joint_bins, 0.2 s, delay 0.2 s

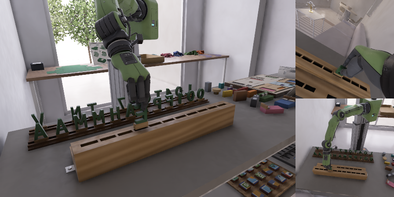R joints -61 110 53 21 140, 453 -700 150, 4 6 -100, 85 -53 0, 1, tips 15 34 125, 16 58 126, 6 44 72, -10 40 64. Torso joints 700. Base. Camera 699 -1086 321, -48 82 -32, 87 50 -3

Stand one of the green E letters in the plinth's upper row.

128 128 128 129 128 0 128 128 128 128 128 128 128 128 128 128 128 128 122 128 128 128
